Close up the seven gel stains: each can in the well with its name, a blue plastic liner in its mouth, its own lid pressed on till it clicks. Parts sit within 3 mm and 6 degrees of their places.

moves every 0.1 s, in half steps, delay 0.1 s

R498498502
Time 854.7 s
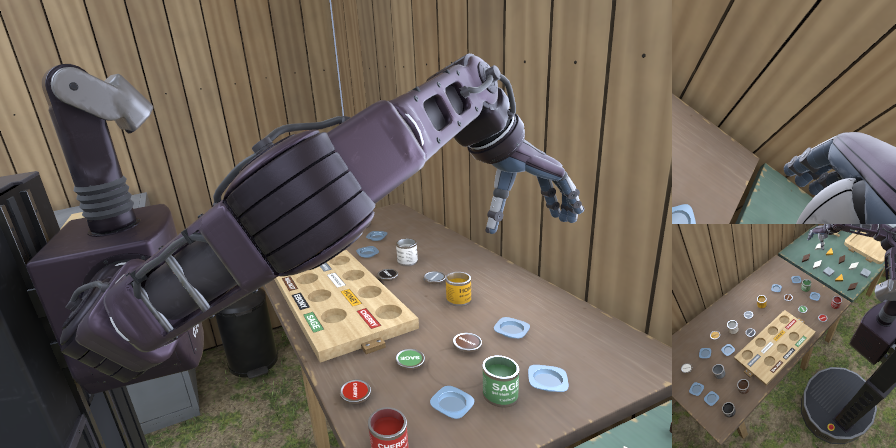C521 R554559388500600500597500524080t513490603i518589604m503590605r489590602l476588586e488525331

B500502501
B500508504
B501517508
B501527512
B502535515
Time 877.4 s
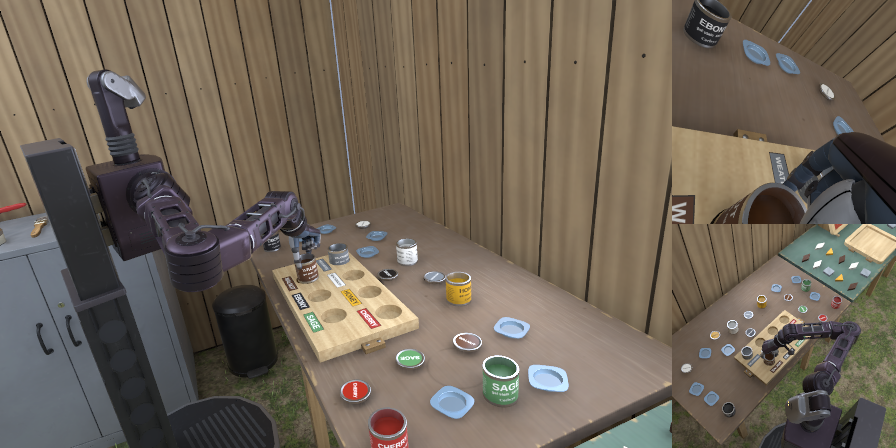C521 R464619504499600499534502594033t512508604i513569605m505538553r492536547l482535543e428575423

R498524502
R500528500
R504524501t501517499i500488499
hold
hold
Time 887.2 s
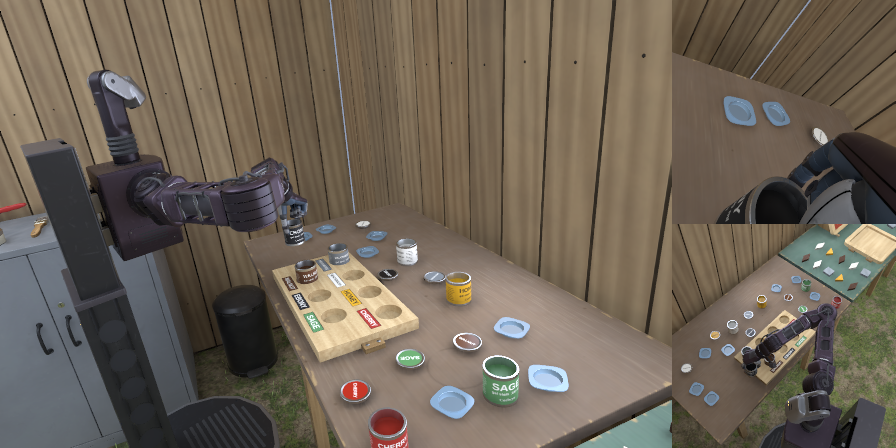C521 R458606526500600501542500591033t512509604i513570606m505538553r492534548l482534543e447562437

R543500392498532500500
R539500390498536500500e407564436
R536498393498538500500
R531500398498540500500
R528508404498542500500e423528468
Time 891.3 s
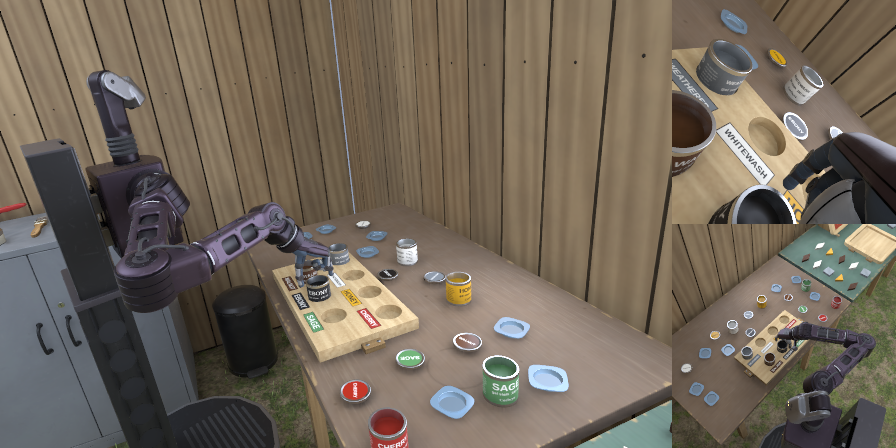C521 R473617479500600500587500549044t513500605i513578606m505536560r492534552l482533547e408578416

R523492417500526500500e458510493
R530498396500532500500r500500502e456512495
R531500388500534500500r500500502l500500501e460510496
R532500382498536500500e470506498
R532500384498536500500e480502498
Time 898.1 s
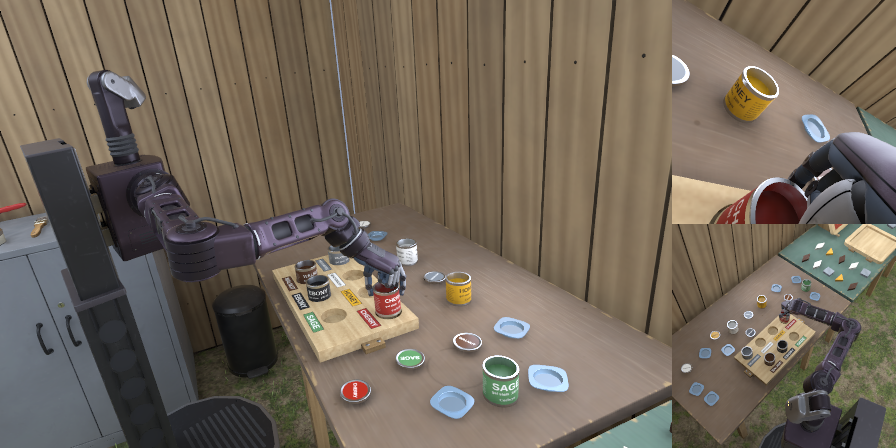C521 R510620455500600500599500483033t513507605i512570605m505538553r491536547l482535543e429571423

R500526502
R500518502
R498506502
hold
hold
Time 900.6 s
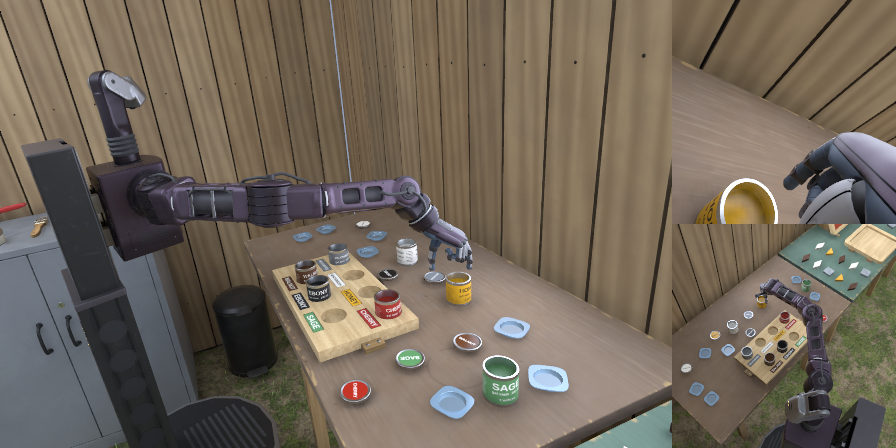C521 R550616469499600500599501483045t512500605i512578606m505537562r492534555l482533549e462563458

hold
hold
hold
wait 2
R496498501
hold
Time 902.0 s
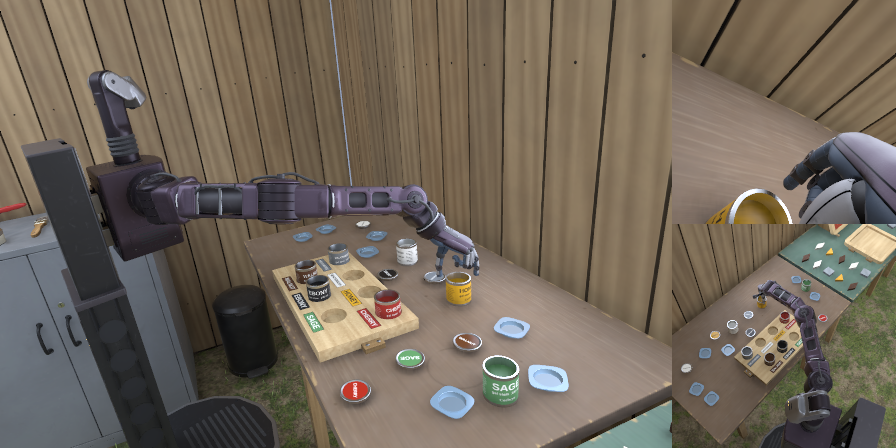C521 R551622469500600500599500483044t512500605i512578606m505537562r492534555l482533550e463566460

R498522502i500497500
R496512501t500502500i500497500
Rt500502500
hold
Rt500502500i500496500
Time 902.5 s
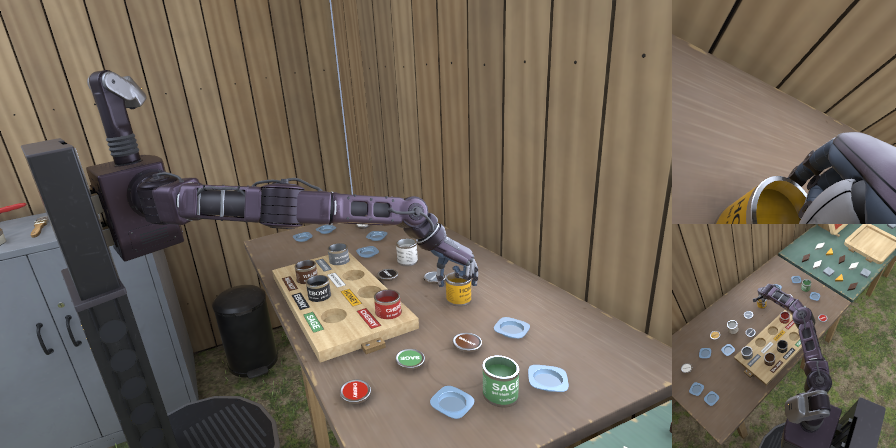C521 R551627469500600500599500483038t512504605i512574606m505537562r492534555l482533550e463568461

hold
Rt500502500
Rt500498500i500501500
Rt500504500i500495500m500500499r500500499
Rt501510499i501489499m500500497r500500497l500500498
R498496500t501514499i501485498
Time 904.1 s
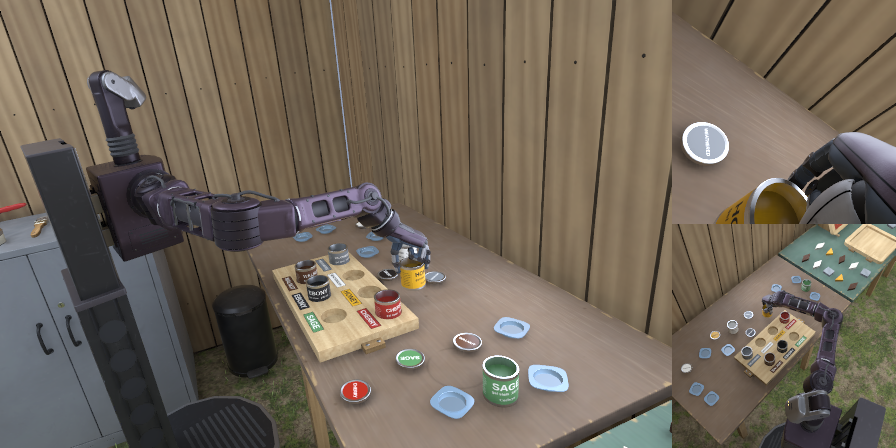C521 R522616474501600500599499514033t513507604i512568605m505537554r492533549l482533544e443566432

R394500521500468502500
R407502517500472502500e443522462
R434506513502480502500e460520475
R459510510502486502500r500501499l500501499
R482510507
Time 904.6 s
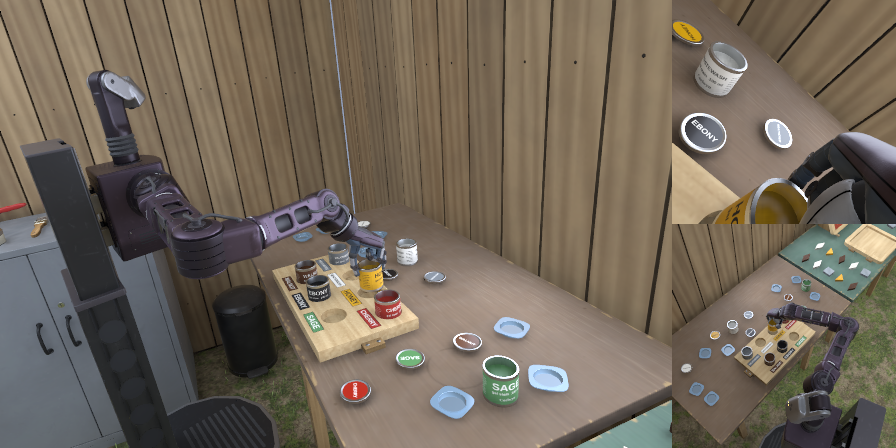C521 R502617477500600500594500534034t513507604i512568605m505538552r492535548l482534543e431571424

R493504503
hold
hold
hold
R500500502
R502500502
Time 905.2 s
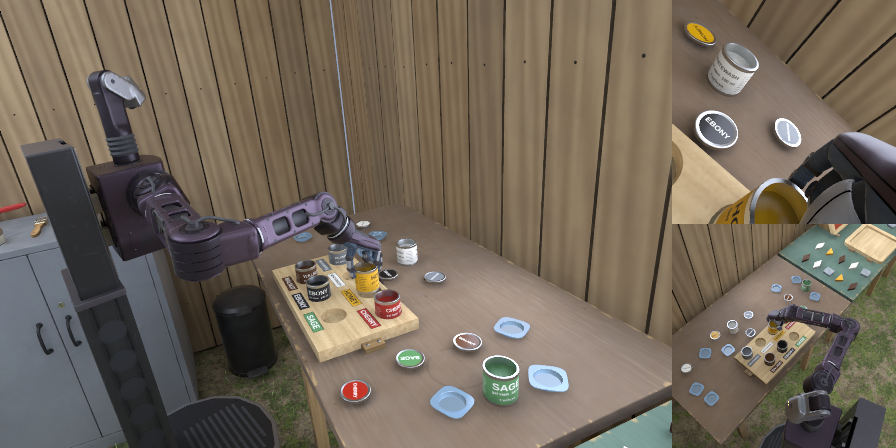C521 R501618478500600500594500535034t513507604i512568605m505538552r492535547l482535542e430571424

R502500502
hold
hold
hold
R500504502
R499508504
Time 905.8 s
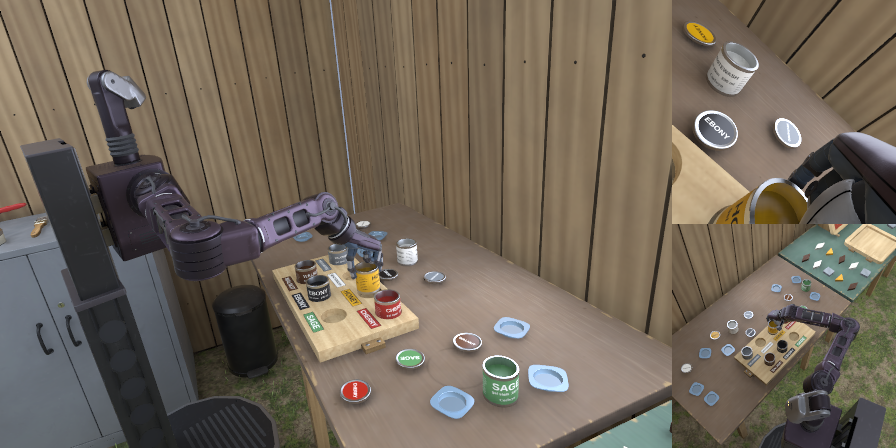C521 R502618478500600500594500535034t513507604i512568605m505538552r492535547l482535542e431571424

R499514504
R500516502
R500522502
R500524502
R498518502
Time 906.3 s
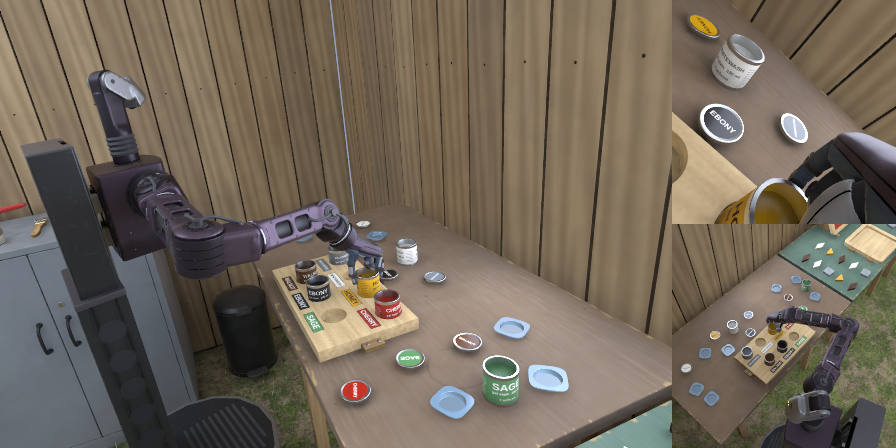C521 R502623478499600500594500535034t513507604i512568605m505538552r492535547l482535542e431570424

hold
hold
Rt500516499r499501500
hold
R500500502t500508500i501492500
R500502502t501500500i500501500r501499500
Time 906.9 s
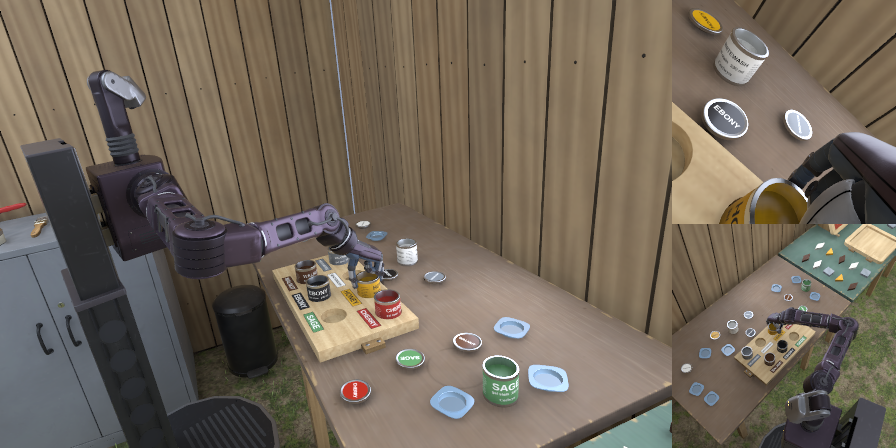C521 R502624478499600500594500535034t512507604i512568605m505538552r491536547l482535542e431570424

Rt501498500i500502500
Rt501496500i500504500
R498494502t500493500i500508500m500499502r500500502l500499501
R498482502t500495500m500500505r500498503l500498504
R500466502t499498500m500500506r499499505l500499503
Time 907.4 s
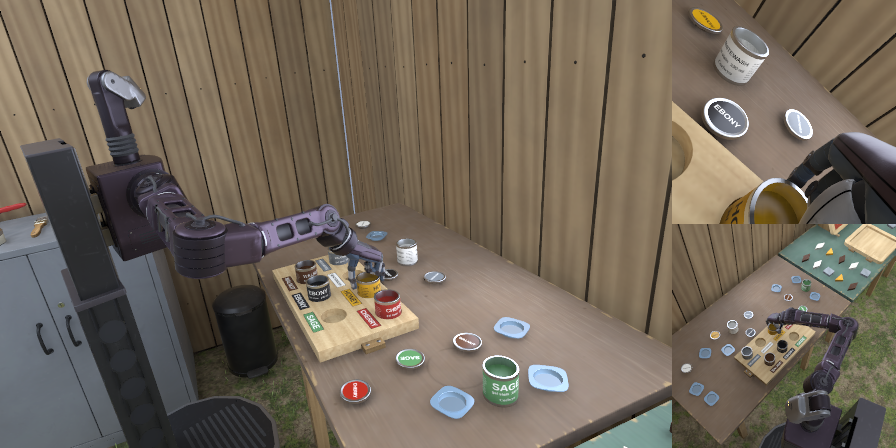C521 R502624478499600500594500535043t513501605i512576605m505537553r492535548l482535543e431570424

R503452505500498500500m500500505l501498503
R509454518500494500500t500501500m500500504r500500502l501499504
R521470537498488500500m500499504r500500502
R535488558498482500500
R549496580500474500500r500500502
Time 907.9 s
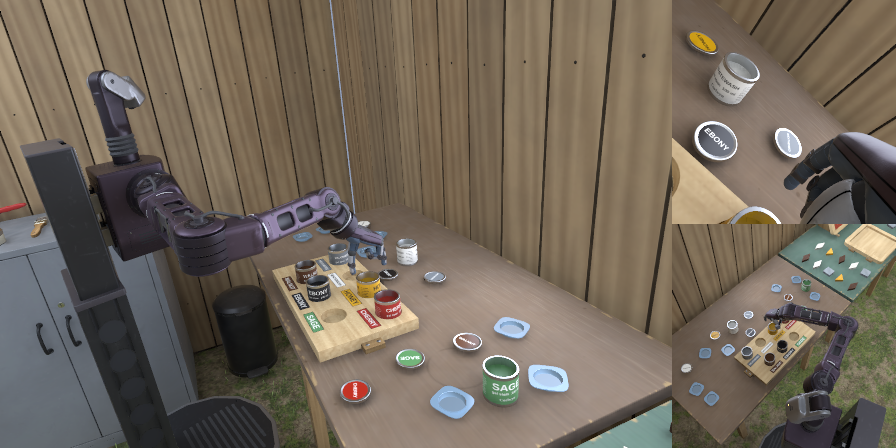C521 R505615482500600500592500540044t513500605i512578605m505537561r492534553l482532549e437568428

R557500591500470500500r500500502l500500501
R559500598500468498500
R559500598500468498500
R559498598500468498500e567474591
R556498593500470500500
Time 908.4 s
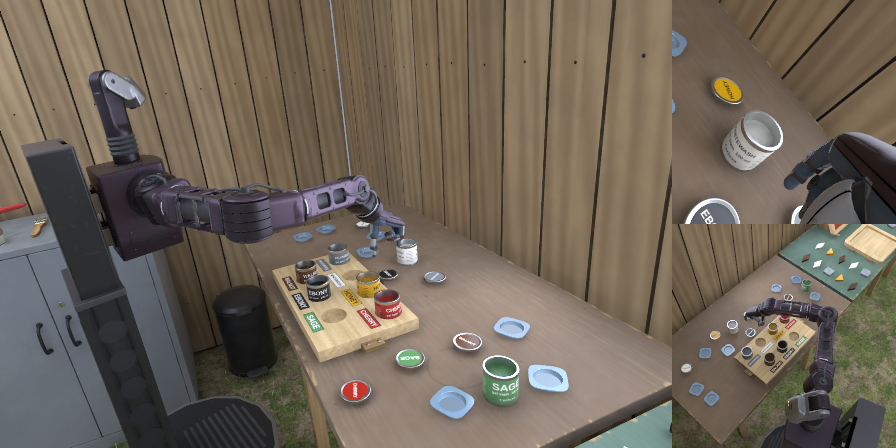C521 R519615505499600500578501562044t513500605i512578605m505536562r492534555l482532550e455562447

R553496589500472498500
R542502572500478498500
R528510551500484498500
R515510526500490498500
R504504509
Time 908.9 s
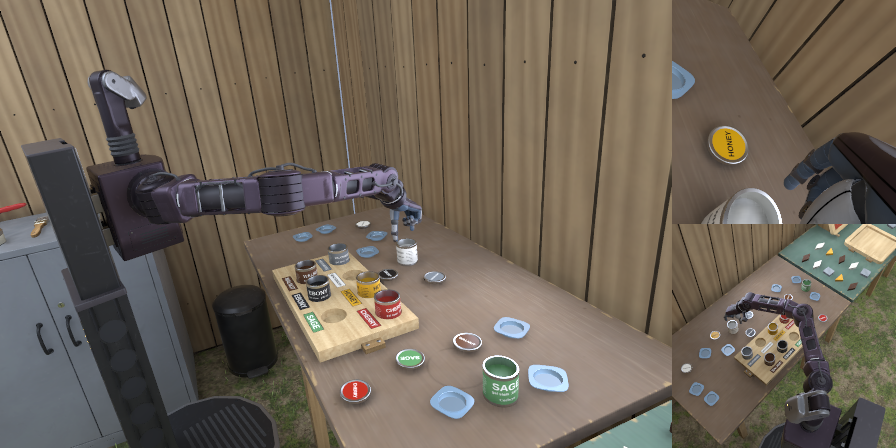C521 R530617523499600500564501577044t513500605i512578605m505536562r492534555l482532550e464562465

R500500502
hold
hold
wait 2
R496496499
R494496499
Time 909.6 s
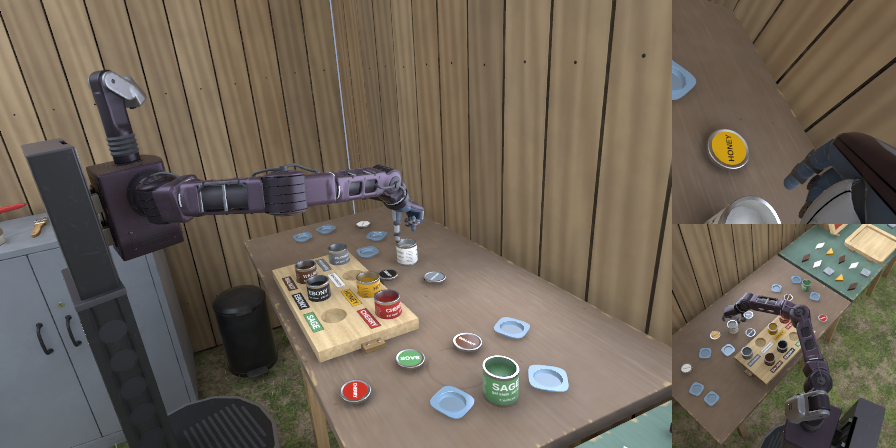C521 R531617523500600500563500577044t513500605i512578605m505536562r492534555l482532550e464562465

hold
hold
hold
R498512500
R498526500
R498538502
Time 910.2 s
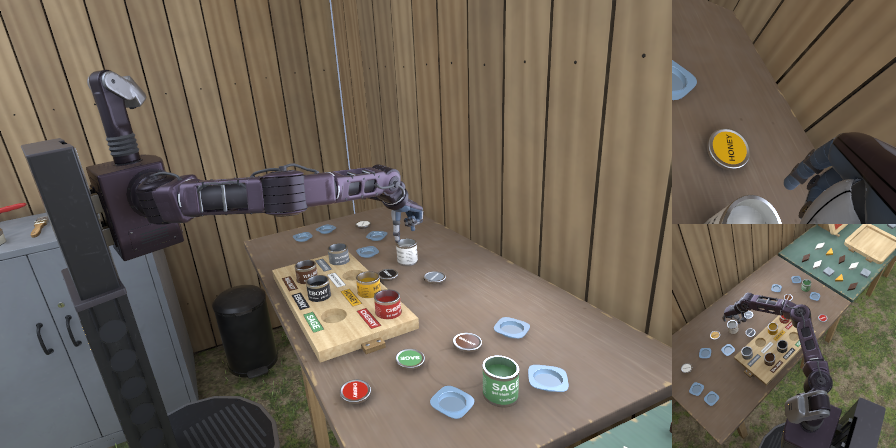C521 R531618523500600500563500577044t513500605i512578605m505536562r492534555l482532550e464563465

R496538501t500504500i500495500
R496532501
R496522499t500504500i500495500
R498512500
Rt500507500i501492500m500500499r500500499l500501499
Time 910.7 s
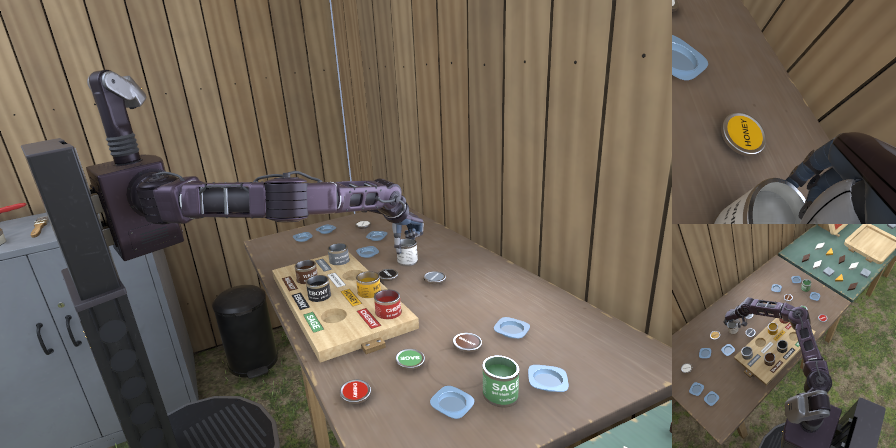C521 R530626523500600500563500577038t513504605i512574605m505536562r492534555l482532550e465567466

Rt500513500i501487500m500500497r500500497l500500498
Rt500511500i501489500l501500498
Rt501514499i501487499m500500497l501500498
R496496501m500500497r500500498l501500498
R496486501t502515498i501485498r500500498l500500498
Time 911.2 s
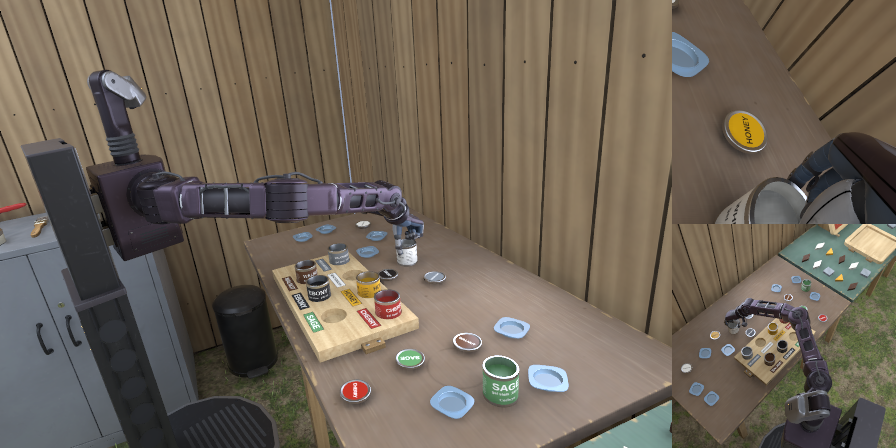C521 R531627523500600500563500577033t512508605i513570606m505536559r492534552l483533548e465567466

R492472498500498500500m500500497r500500498l500500498
R474452487500492500500r500500498l500500498
R452444474500482500500
R427454458500472500500m500500498r500501498l500501498e466484426
R411476447500464500500e454494415
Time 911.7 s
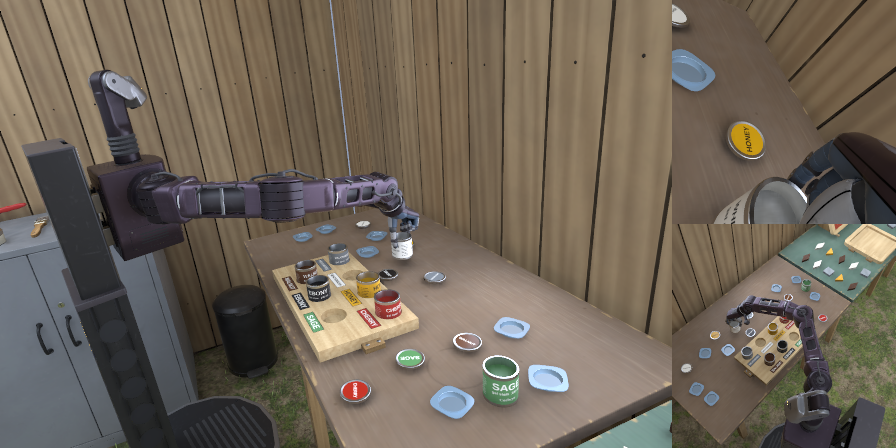C521 R525618519500600500557500582032t513508604i513569605m505537555r492533550l482533545e461563456

R400492441500460502500e447504411
R396496440500458502500m500501499r499501499l500501499
R399498444500460502500
R409500448500464502500
R430506461500472502500
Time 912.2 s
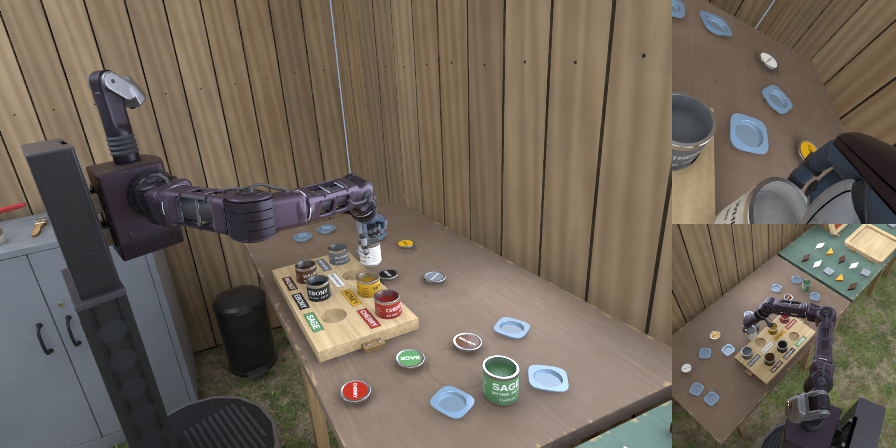C521 R501616505500600500527500596033t513508604i513569605m505537553r491535548l482534543e447565437

R454512476500482502500r500501499l500501500
R478510489500490500500
hold
R498500502
R498500502500500502500
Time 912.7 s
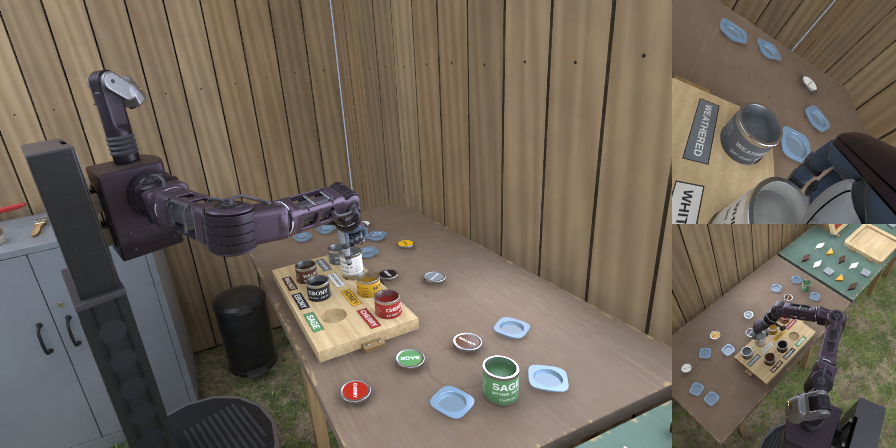C521 R493618500501600500516500599033t513508604i513569605m505538553r491536547l482535543e443566433

R498498502
hold
hold
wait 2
R499500504
hold
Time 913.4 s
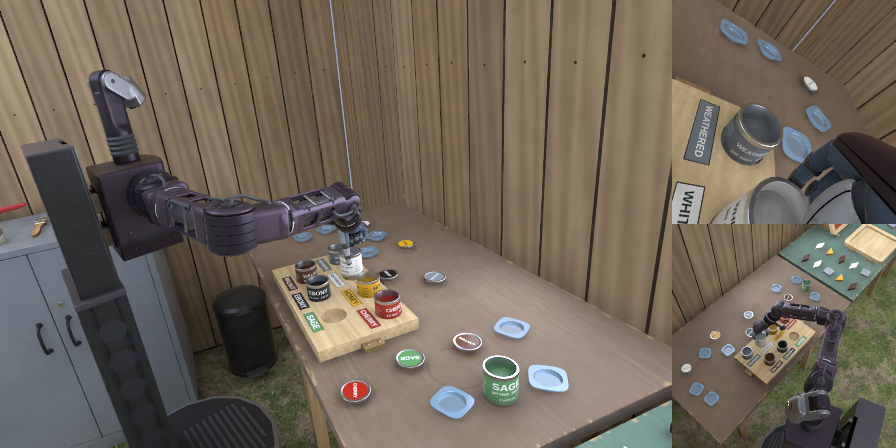C521 R493618501500600500516500599033t513508604i513569605m505538553r491536547l482535543e443566433

hold
hold
R500502502
R502508502
R500514502
R500516502
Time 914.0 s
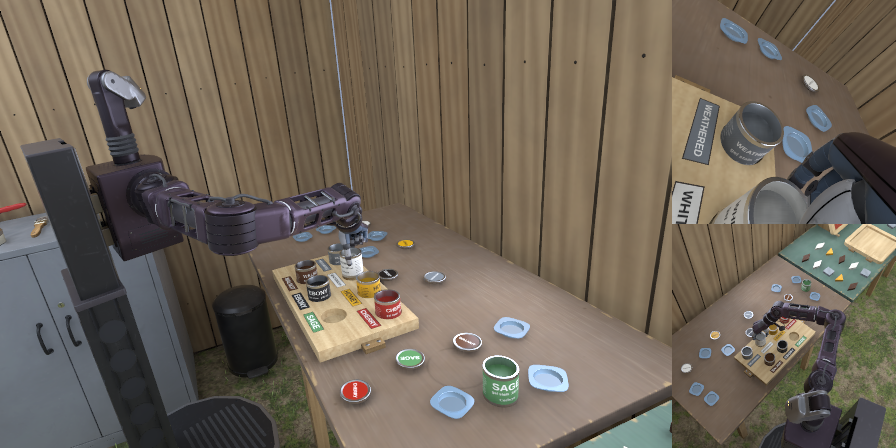C521 R493619501500600500516500599033t513508604i513569605m505538553r491536547l482535543e444566434

R498522502
R498524502
R498516502t500515498
hold
hold
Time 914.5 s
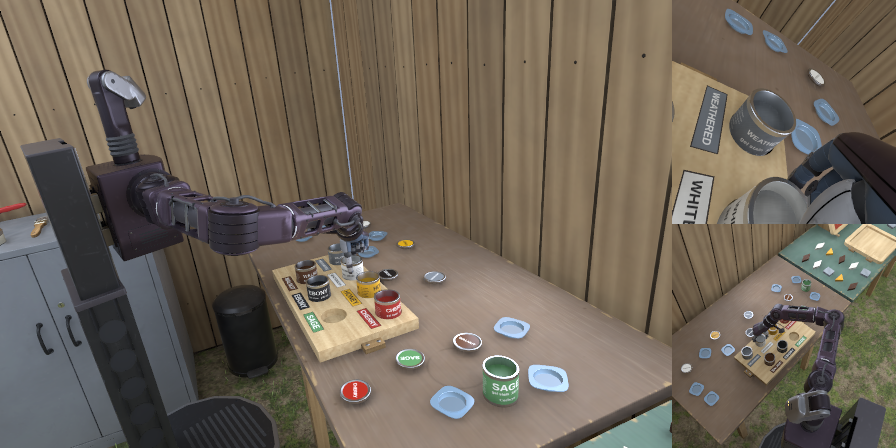C521 R493624501500600500516500599033t513508604i513569605m505538553r491536547l482535543e444566434

hold
R500502502t500508500i500493500
R500504502t501500500i500499500
Rt500498500i500502500
R498498502t500496500i500504500
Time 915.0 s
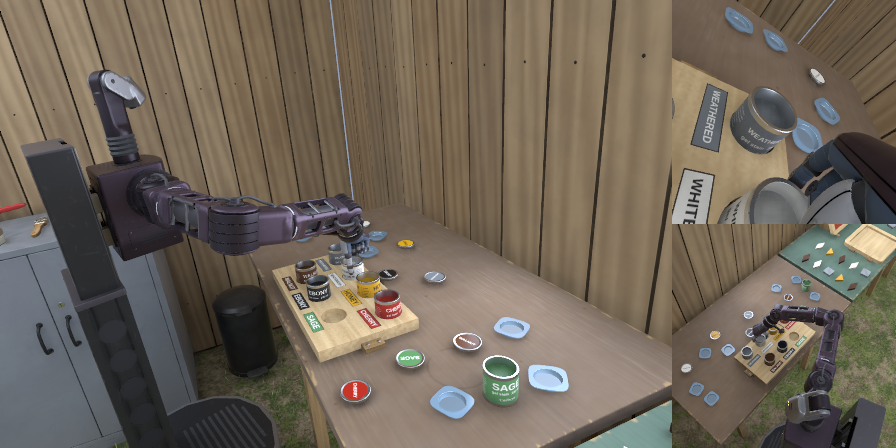C521 R494625501500600500516500599035t513506604i512571605m505538553r491536547l482535543e445566434

R498488502t500494500i500508500m500499502r500500501l500500501
R498474502t500498500i500503500m500499504r500498502l500500502
R499456506t500495500i500506500m500500505r500498505l501498504
R501450513500496500500m500500505r500500504l500499503
R509460535500488500500m500500505r500500503l501498503
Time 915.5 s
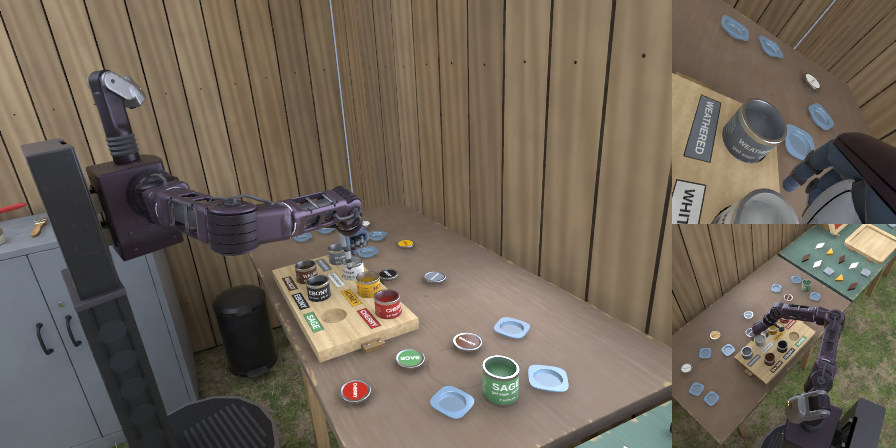C521 R494617502500600500516500599046t513500604i512579606m505537558r491534551l482534546e444566434

R514480560500482500500r500500502l500499503
R521494586500474500500
R526504601500468500500m500500501r500500502
R529516608500466500500m500500501l500500501
R526530603500468498500r500500502
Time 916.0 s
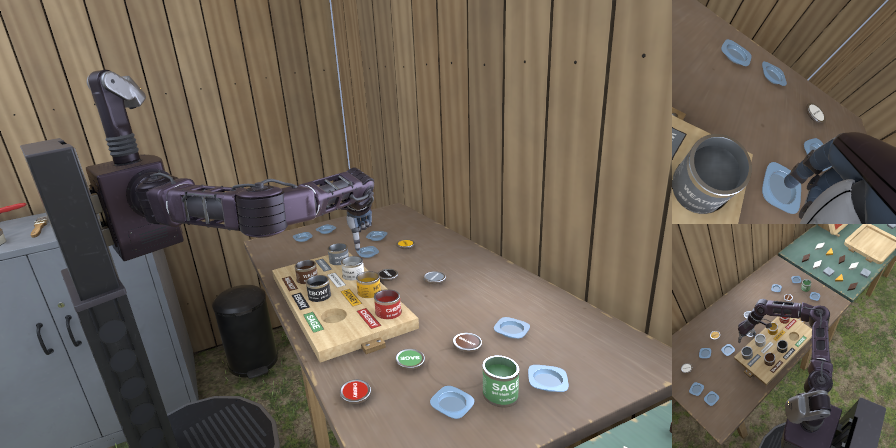C521 R499616522499600500493500600047t513498604i512580606m505536562r492534554l482533549e458565452

R523548597500470498500e551508609
R519558586500474498500e539512606
R515548564500480498500e527518587
R510534543500488498500
R504516519500494498500
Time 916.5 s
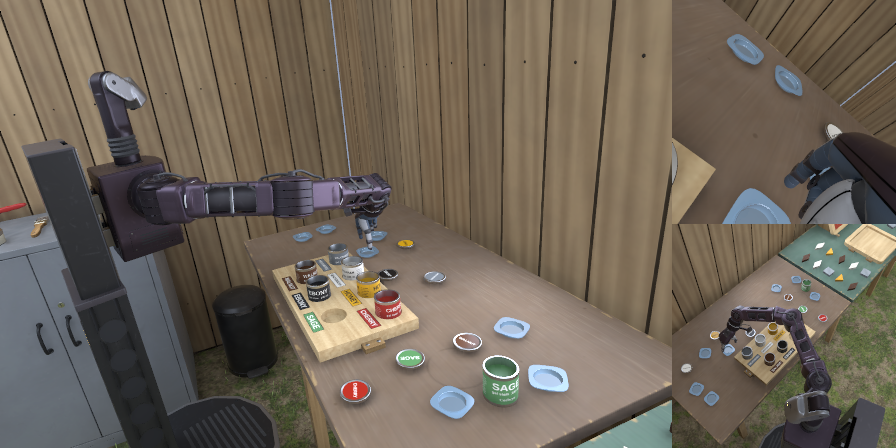C521 R504628541500600500473500596047t513498604i512580606m505537562r492534555l482533550e467568475

hold
R496498499500500500500
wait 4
R498498500
hold
hold
R498506500
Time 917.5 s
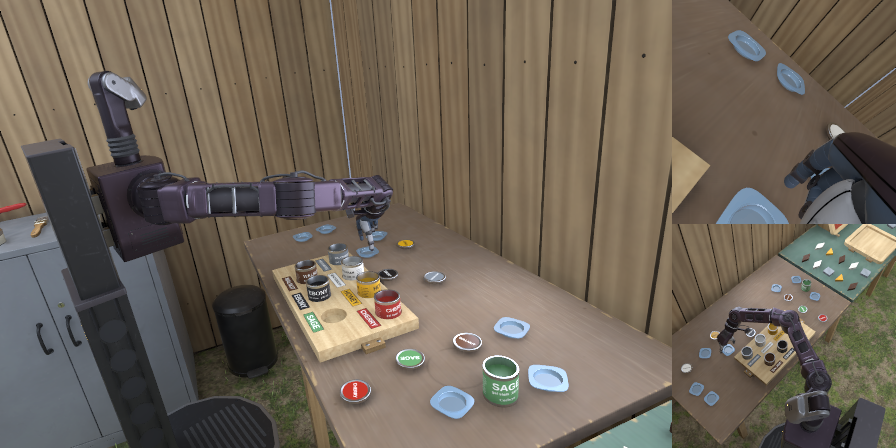C521 R505628542500600500472500596047t513498604i512580606m505537562r492534555l482533550e467569476

R498516500
R498524500
R498524502t500505500i500496500
R498520502
R498514502t500504500i500496500
